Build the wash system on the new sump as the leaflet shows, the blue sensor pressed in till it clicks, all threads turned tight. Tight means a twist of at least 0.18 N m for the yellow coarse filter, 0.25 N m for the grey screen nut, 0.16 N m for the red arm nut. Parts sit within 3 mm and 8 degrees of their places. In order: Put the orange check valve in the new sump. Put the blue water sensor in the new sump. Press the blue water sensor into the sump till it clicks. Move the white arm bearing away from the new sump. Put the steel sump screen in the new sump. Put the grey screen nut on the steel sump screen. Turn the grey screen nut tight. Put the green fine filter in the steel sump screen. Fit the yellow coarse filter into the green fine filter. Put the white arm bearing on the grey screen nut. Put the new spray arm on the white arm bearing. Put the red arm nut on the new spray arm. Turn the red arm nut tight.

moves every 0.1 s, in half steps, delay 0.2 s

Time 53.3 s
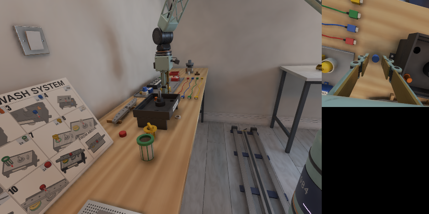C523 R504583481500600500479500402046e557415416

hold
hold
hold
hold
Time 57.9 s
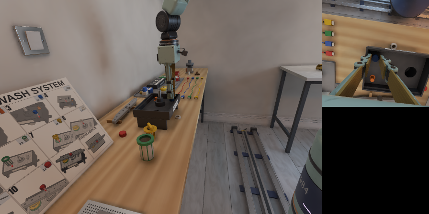C523 R511569450500600500470500405030e565396394

hold
hold
hold
hold
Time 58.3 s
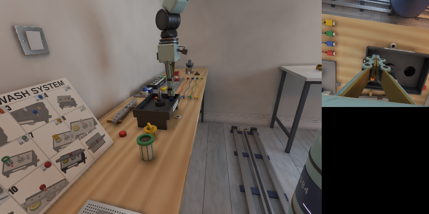C523 R511568450500600500470500405000e566395393

R500504500
R502512499
R502516499
R502514499
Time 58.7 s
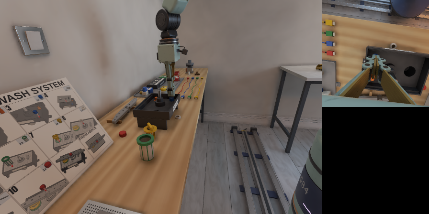C523 R511568450500600500470500405000e566395393

R500512500
R500514500
R500518500
R500524500
R500528500
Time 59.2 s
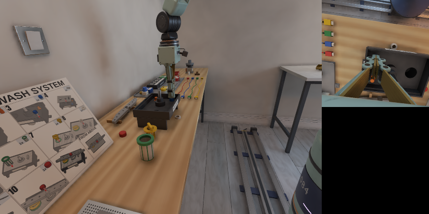C523 R512570450500600500470500405000e565396394

R500532500
R500534500
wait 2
R500526500
R500514500
R500490500
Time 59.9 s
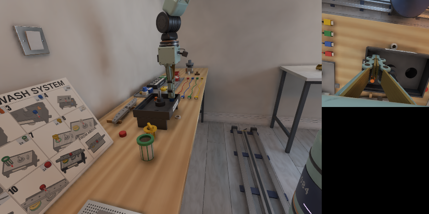C523 R512570450500600500470500405000e565397394

R500460500
R501430497
R500416500
R500418500
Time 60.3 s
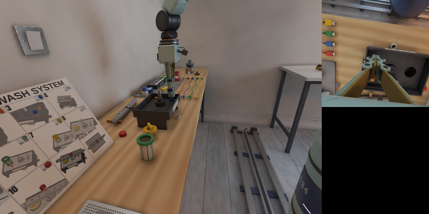C523 R512567450500600500470500405000e567395393

R500422500
R500440500
R500464500
R498486501
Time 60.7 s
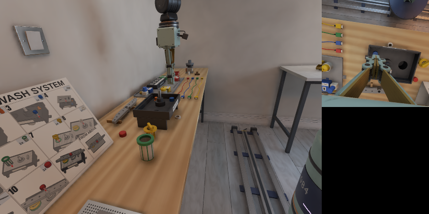C523 R512551450499600501470500405000e574388384

R500496500
R500500500
hold
B500501500
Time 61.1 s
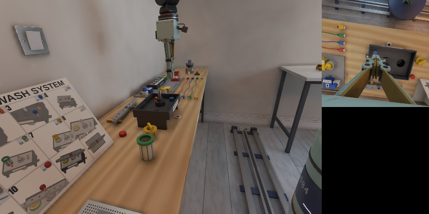C523 R511544450500600500470500405000e576387383

B500508500
B500522500
B500537500
B500548499
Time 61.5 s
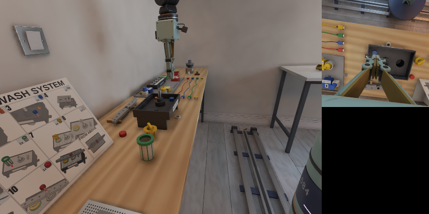C523 R511544449500600500470500405000e576387382

B500552499
B500549499
B500541500
B500529500
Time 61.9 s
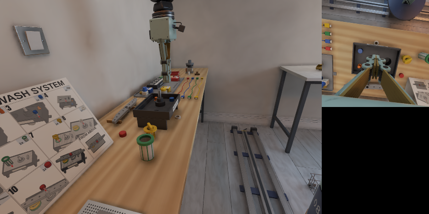C523 R505544429500600500470500405000e570387364

B500514500
hold
hold
hold
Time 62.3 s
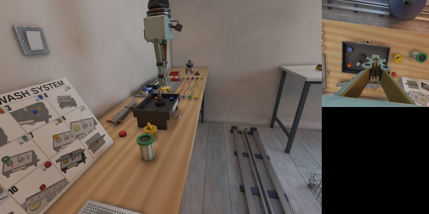C523 R502544418500600501470501405000e566386351

hold
hold
R500504500500492500540
R500508500500484500540
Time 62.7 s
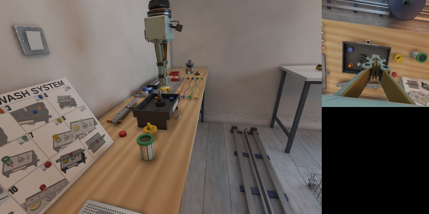C523 R502544419500600500470500405000e566387352

R500514500500468500540
R500520500501454502540
R500524500501442502500
R500528500503434501500
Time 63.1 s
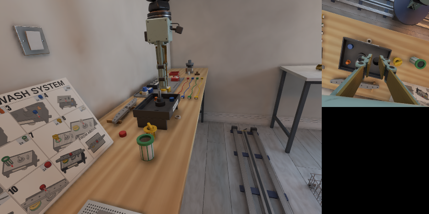C523 R502546419500600500488500401032e566387352

R500530500503432501500
R502530499501432502500
R501530502501432502500
R501530502503432501500
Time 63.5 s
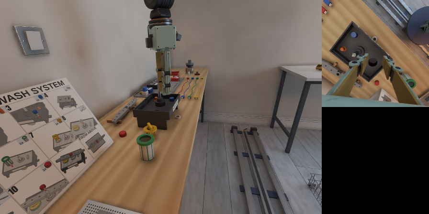C523 R502553419499600501536501407051e564389354

R500528500503432501500
R502528499503432501500
R505526502503432501500
R510520505504432501500
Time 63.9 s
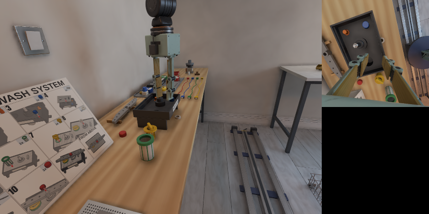C523 R502559419497600501578502437051e562391357

R517510507505432502500
R522504507503432501500
R526500508503432501500
R527498510504430501500
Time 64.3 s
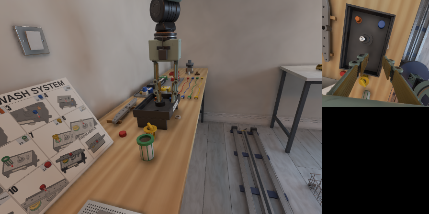C523 R505563420496600502599504485051e562392359

R529496511504430501500
R529498511504432499500
R527498510506432498500
R527498510506432500500
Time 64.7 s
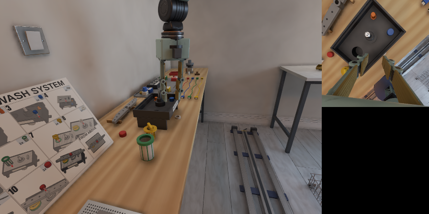C523 R511562422494600501593505537051e566390360

R527498512506432500500
R529498511506434498500
R526504508504440499500
R522516507504448499500
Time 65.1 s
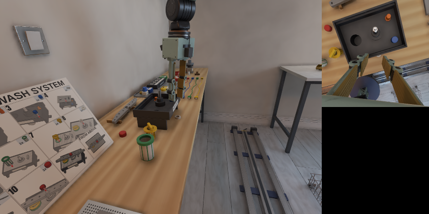C523 R517562425492600502562503578051e570389360

R513532506504462499500
R506542504502478499500
R501550504502490499500
R498556501
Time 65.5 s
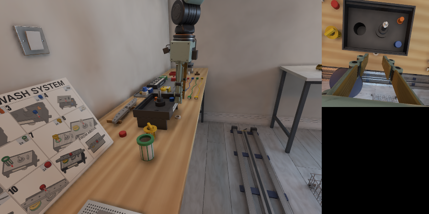C523 R521567426492600502532500595051e571390363

R496552499
R496544501
R498528501
R500518500
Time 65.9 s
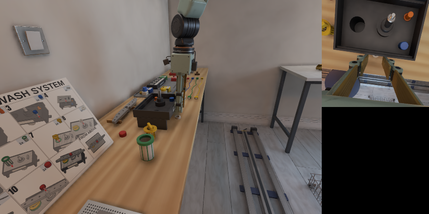C523 R520577427492600502529500596051e566396370

hold
R498502501
hold
hold
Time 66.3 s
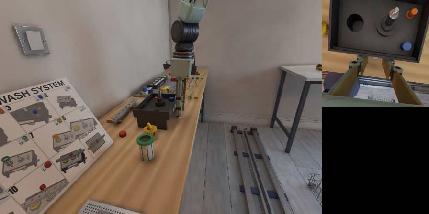C523 R520582427492600503529500596051e564398373

R500508500
R498516501
R498528501
R498532501
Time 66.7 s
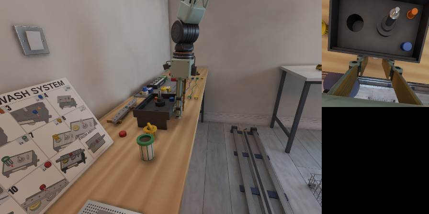C523 R520583427492600503529500596051e564398373

R498526501
R498514501
hold
R500502500
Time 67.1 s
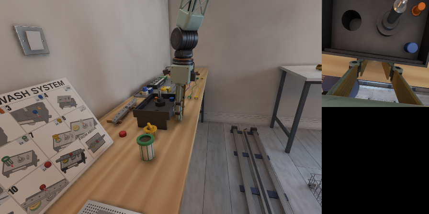C523 R519588427492600502529500596051e561402377

hold
R500500500500500500473
hold
hold
hold
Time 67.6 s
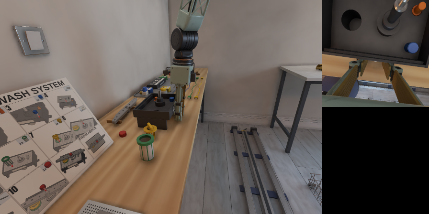C523 R519589427492600503529500596051e561402377

hold
hold
hold
hold
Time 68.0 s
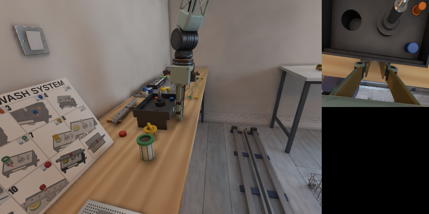C523 R519589427492600503529500596029e561402377

R504498499
R508496497
R515488495
R519480493
R521464495
R520452495
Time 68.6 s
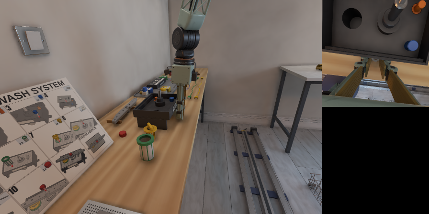C523 R521588426492600503529500596029e562401376

R513434495
R505426496
R498436488
R493458475
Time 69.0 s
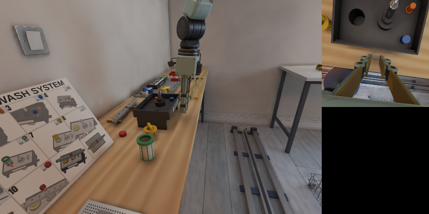C523 R525579425491600503529500596029e569394369

R488494453
R486522435
R482550419
R482560413
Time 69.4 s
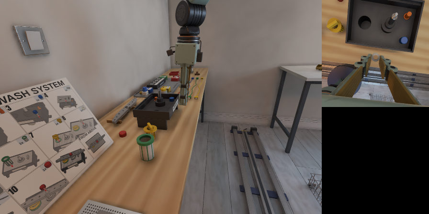C523 R524568420492600503529499596029e572388361

R482564413
R484558419
R487548434
R490536455
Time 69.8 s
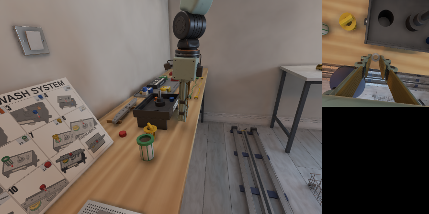C523 R520580402493600504529498596029e563391358

R496520476
R497510492
hold
hold
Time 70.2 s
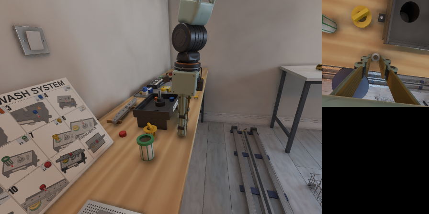C523 R519588391492600503529499596029e556394358

R500500500
hold
R499500498500500500513
R500500500
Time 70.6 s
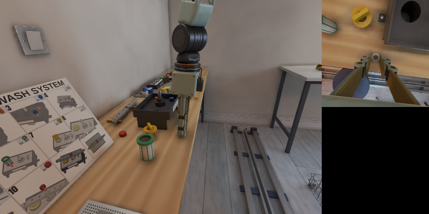C523 R518589391492600502529500596029e556394358

hold
hold
hold
hold
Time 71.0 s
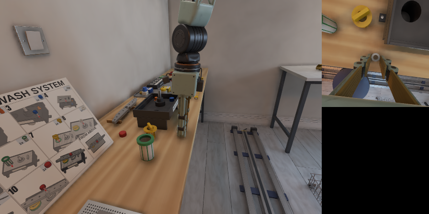C523 R519589391492600502529500596038e556394358

hold
R500492500
R499482496
R493468487
R484460474499500498494
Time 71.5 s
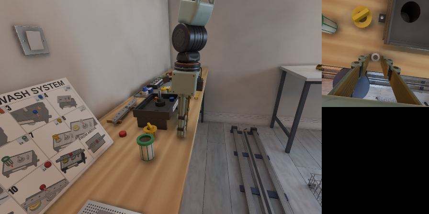C523 R518587391492600502529500596042e556394358

R471454455
R462456439
R455458427499498498500
R451462420497498499500
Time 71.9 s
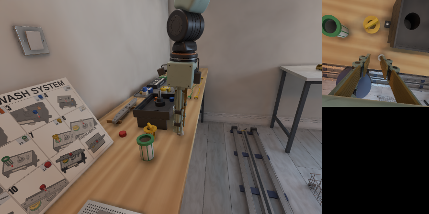C523 R514579383493600503530499596036e559389349

R449466416495500498500
R449468416
R447476415496498499500
R446484413496498499500
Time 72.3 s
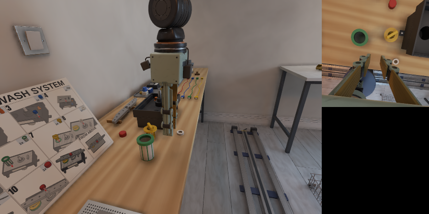C523 R504570366495600503529498596036e559384334

R443494412496498499500
R445500411
R445506411494500500500
R445510411493500498500
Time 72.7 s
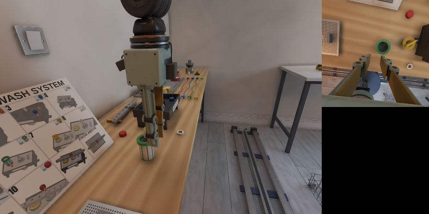C523 R493567347497600504528498596036e555383322

R445516411
R445522411496498499500
R445522411
R446522413494498500500
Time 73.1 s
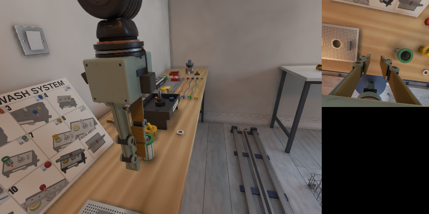C523 R481569327499600503528498596036e546385312

R453518421
R459518432
R470512451494500502500
R481508471
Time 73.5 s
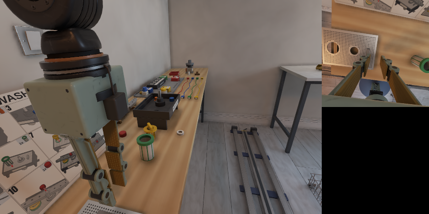C523 R472573311500600502527498596036e537390303

R492504488
hold
R500502500498500501500
hold
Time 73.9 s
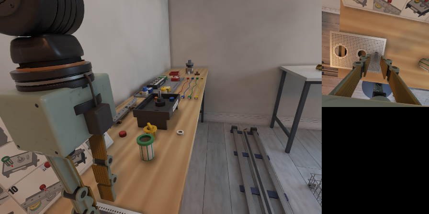C523 R467575304500600501527499596036e533392299

R500500500
hold
hold
R500508500
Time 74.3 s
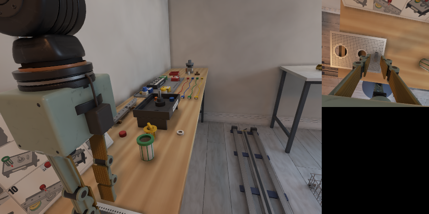C523 R467575304500600500527500596036e533392300

R501514502
R501524504
R501532504
R501536502
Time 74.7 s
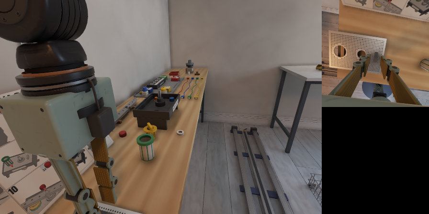C523 R468577304500600500527500596036e532393300

R500530500
R500518500
R500510500
R500504500
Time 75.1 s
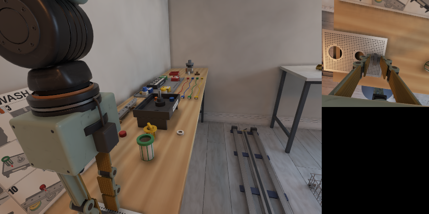C523 R468584304500600500527500596036e527396301

hold
R500500500500500500464
hold
hold
hold
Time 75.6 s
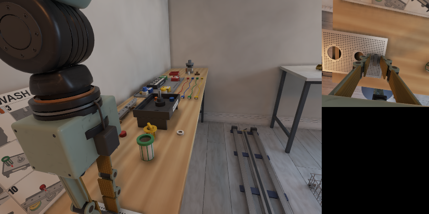C523 R468585304500600500527500596036e526397301

hold
hold
hold
hold
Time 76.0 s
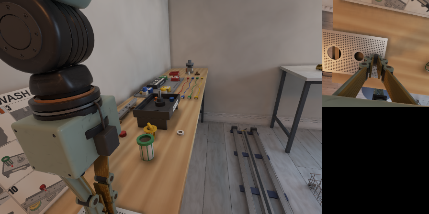C523 R468585304500600500527500596011e526397301

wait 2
R503492501500502500500
R506482504
R517468517500508500500
R530460532500514500500
R548454551498522501500
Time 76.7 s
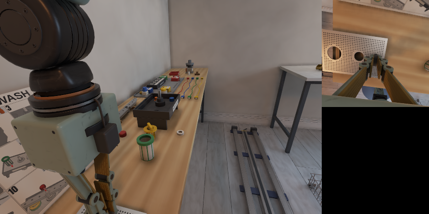C523 R468584305500600500528500596011e527396301

R561456563499528498500
R570458573499534496500
R573460576501536497500
R575466580503534497500
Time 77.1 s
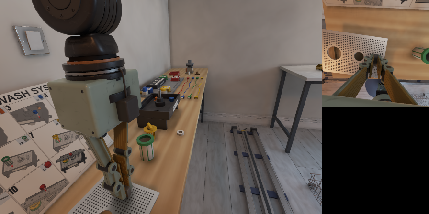C523 R476575313499600499540501591011e540388307

R577472579502534495500
R575482582502536495500
R577488581502536495500
R577492581505534496500
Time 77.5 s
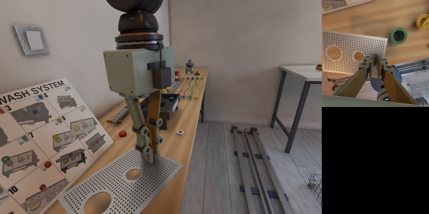C523 R493566332499600498565502576011e555382315

R578492583505534496500
R578494583504534494500
R579496585502534495500
R579494585502536495500
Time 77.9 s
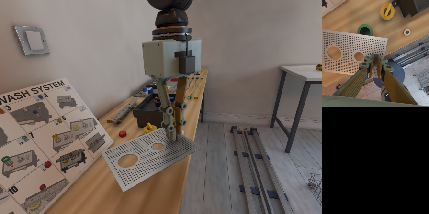C523 R508564348499600498581502559011e566379323

R581492584505536496500
R580494582504534494500
R580496582504534494500
R578498583504536494500
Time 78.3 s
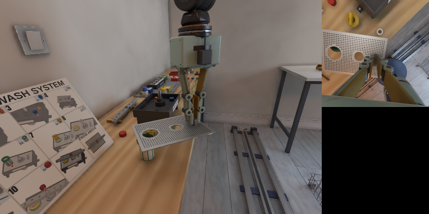C523 R527563369498600497595502532011e576377332

R580498582504536494500
R579498585504534494500
R578500583504534494500
R575506582504534494500
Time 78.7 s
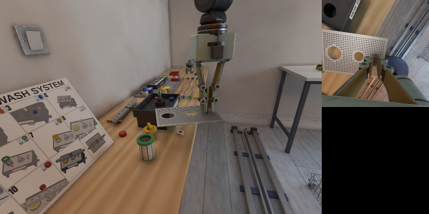C523 R543562387499600498600502506011e584377340

R572514577504532494500
R559528564504526494500
R544542546504518494500
R525560527505510496500
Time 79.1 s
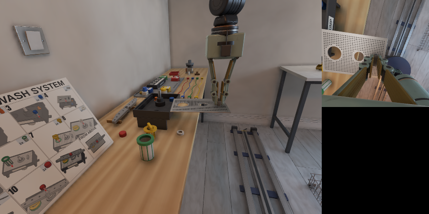C523 R559563404499600498598501480011e591379350

R510570511503504497500
R501568504
R498558501
R498540501
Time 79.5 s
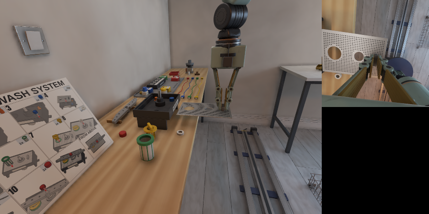C523 R566575411501600499596499471011e588385363

R500524500
R500510500
hold
hold
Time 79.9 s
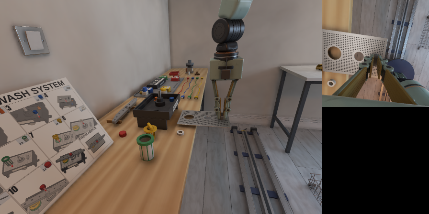C523 R566584411502600499596498471011e584391372

hold
R498502501
R497506499
R494510500501502502500
R488514502
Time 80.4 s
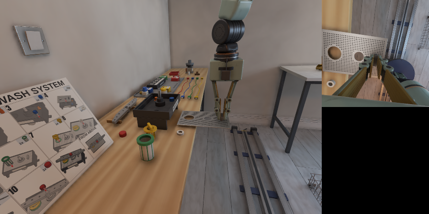C523 R565585411501600499596498471011e583391372

R479512507
R470506511
R462502513
R456502513
